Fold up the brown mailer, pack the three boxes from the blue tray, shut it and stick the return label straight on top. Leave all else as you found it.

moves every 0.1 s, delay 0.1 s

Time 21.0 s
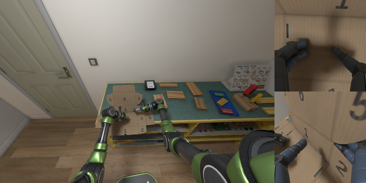C545 R492698388423548542557520580053t500464645i512535647m488533646e547653297 L461710365495594535600505502053t500535646i512465646m488465646e441662260

R501514484518493486500m500498500
R500513486519495487500m500498500
R499513488520497487500 Lm500498502
R499513490521498488500m500499500
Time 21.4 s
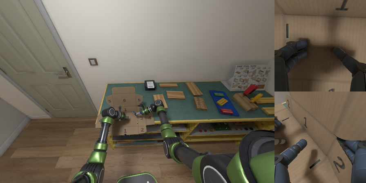C545 R492701384427550546551495586053t500464645i512535647m488533646e547656290 L461710365495594535600505502053t500535646i512465646m488465646e441662260

R498513491521499489500
R498514492522500490500 Lt500507501
R498515494521500493500
R498516496520500496500
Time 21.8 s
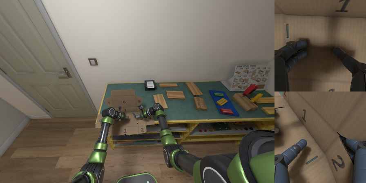C545 R493704382432546557548469582054t500464645i512535647m488535646e546660281 L460710365495594535600505502053t500535646i512465646m488465646e441662260

R498517497515500498500
R497520498509500500500
R497520498m500494501 Lm500497502
Ri500499500m500492501 Lt500508501
